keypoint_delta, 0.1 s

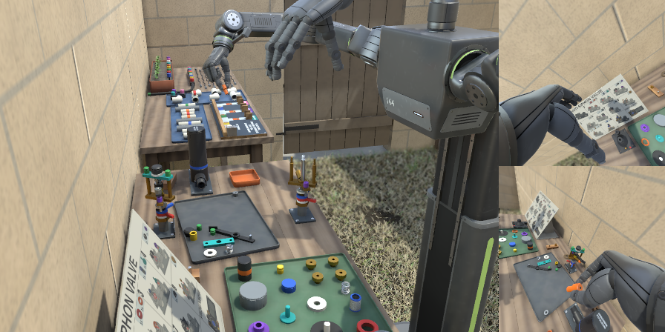R -88 325 1326, 24 94 -25, -73 1 -68, 5, tips 13 25 104, 13 48 106, 6 37 55, -8 35 49, -18 34 45. L 74 132 633, 0 100 0, 96 0 29, 81, tips 13 10 103, 18 -89 104, 3 -90 105, -11 -90 102, -24 -88 86. Base. Camera 1522, -1 40 91, 100 3 0

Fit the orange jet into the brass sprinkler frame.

R500499499497501496504501503t500507498i501492498m500500500r500500500l501500499 L500500499 B495558500
